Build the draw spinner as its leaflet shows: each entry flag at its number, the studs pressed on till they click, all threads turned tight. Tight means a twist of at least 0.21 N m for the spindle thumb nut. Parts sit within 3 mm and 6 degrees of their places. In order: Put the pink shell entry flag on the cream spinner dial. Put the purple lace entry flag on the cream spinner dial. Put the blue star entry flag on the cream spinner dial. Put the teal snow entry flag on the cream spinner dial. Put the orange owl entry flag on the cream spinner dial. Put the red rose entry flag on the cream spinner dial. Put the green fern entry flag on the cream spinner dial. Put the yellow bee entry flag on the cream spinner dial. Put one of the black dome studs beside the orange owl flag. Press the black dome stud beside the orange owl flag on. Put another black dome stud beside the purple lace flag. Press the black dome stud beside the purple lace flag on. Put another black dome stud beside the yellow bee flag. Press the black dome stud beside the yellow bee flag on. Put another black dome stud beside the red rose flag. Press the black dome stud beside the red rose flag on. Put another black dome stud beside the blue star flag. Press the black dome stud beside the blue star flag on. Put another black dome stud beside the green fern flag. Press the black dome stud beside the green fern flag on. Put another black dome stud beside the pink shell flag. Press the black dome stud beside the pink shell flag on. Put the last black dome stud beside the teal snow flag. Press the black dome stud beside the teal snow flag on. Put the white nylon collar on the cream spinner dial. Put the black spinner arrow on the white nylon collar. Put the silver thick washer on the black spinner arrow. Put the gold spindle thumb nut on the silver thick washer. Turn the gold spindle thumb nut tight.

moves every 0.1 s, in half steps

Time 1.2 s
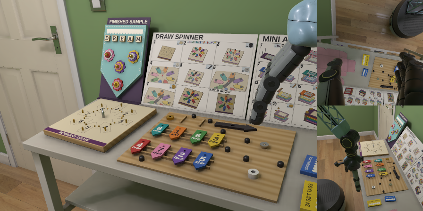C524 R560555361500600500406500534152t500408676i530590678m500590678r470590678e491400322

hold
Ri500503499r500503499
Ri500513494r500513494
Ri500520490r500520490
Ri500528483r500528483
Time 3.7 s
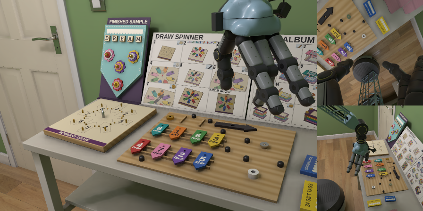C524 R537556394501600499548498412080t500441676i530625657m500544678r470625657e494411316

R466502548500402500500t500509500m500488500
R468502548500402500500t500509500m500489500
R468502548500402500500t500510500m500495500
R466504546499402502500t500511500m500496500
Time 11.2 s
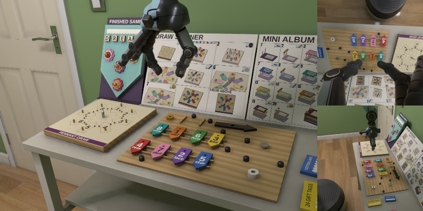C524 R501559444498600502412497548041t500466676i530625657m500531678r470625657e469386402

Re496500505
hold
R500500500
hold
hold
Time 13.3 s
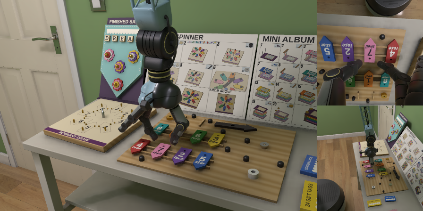C524 R494610445498600501412497547041t500466676i530625657m500531678r470625657e479428421

hold
R501508498
R501514498
R501520498
R500522500t500501500m500499500
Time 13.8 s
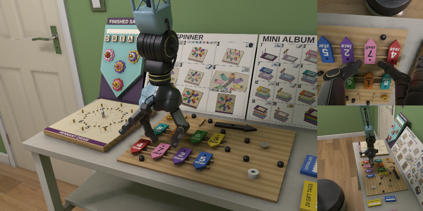C524 R494612445497600501412497547041t500466676i530625657m500531678r470625657e480431421

R500520500m500498500
R500514500t500504499i500497503m500494499r500497503
Rt500502500i500500499m500499500r500500499
Rt500503499i500499500m500497499r500499500
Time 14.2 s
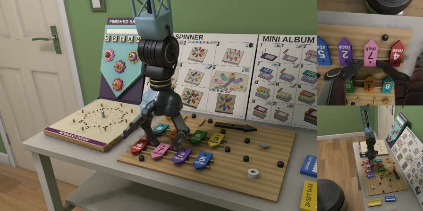C524 R494616445498600501412497547035t500469675i530623659m500527677r470623659e480434422

Rt500503500i500496503m500496499r500496503
Ri500494505r500494505
Ri500494505r500494505
Rt500503500i500493505m500497500r500493505
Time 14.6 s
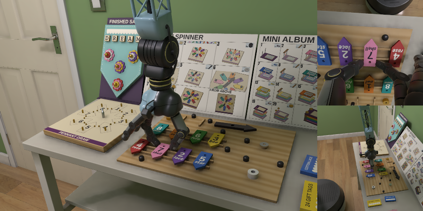C524 R494616445498600501412497547032t500470675i530618662m500525677r470618662e480434422

Ri500493505r500493505
Ri500494505r500494505
Rt500503499i500495504m500496499r500495504
Rt500504499i500494504m500495499r500494504
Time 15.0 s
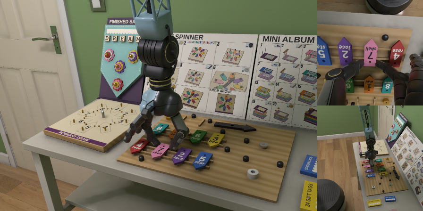C524 R494616445498600501412497547031t500471676i530611668m500525678r470611668e480434422

Ri500496502r500496502
Ri500497502r500497502
Rt500505499i500497502m500493498r500497502
R500498500i500494503m500492498r500494503
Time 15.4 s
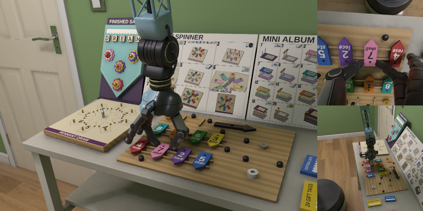C524 R494616445498600501412497547030t500471675i530606671m500525678r470606671e480434422

R497490501i500494503r500494503
R497478501t500505499i500494503r500494503
R491462508500496500500i500494503r500494503
R474442521500486500500
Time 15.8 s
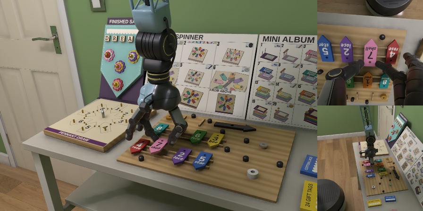C524 R493610446498600501411497545030t500471676i530598675m500524678r470598675e479429422

R455434542500474500500
R427448563500460500500e444452545
R409468580497450501500i500498501r500498501e431472564
R400486590497446501500
